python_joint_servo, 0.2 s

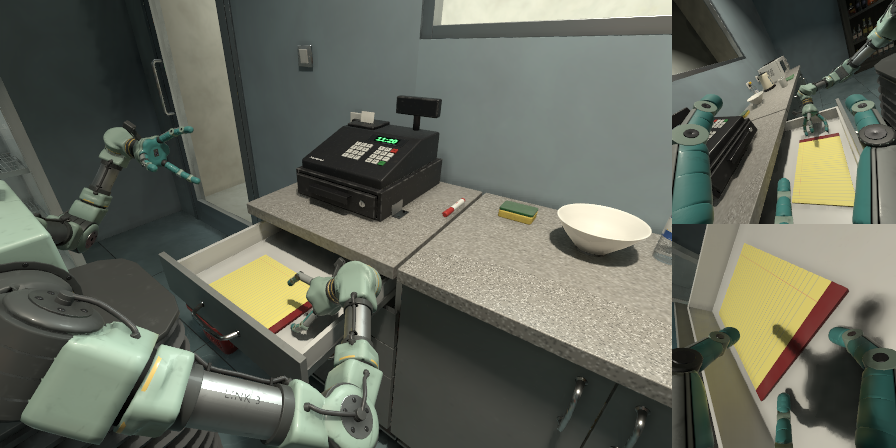R joints 44 35 -46 90 116 -84 148, 513 -88 770, 1 74 -67, 0 -67 -74, 110, tips 0 -63 146, 55 32 147, -55 31 147. L joints 33 46 14 100 -88 104 -159, 454 289 1094, 24 -97 -7, -97 -24 5, 142, tips 0 82 147, 71 -41 147, -71 -41 147. Torso joints 283. Camera 68 -603 1372, 65 58 -48, 66 -75 -3
right.servo_j([0.763, 0.613, -0.799, 1.569, 2.027, -1.474, 2.587])
right.gripper.move(0.110)
right.move_thumb(0.000, -0.063, 0.146)
right.move_index(0.055, 0.032, 0.147)
right.move_middle(-0.055, 0.031, 0.147)
left.servo_j([0.575, 0.808, 0.238, 1.747, -1.539, 1.819, -2.783])
left.gripper.move(0.142)
left.move_thumb(0.000, 0.082, 0.147)
left.move_index(0.071, -0.041, 0.147)
left.move_middle(-0.071, -0.041, 0.147)
torso.move(0.283)

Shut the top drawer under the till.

right.servo_j([0.827, 0.637, -0.813, 1.611, 2.069, -1.497, 2.661])
right.move_index(0.055, 0.032, 0.146)
right.move_middle(-0.055, 0.032, 0.146)
left.servo_j([0.275, 0.815, 0.466, 1.955, -1.568, 1.768, -2.708])
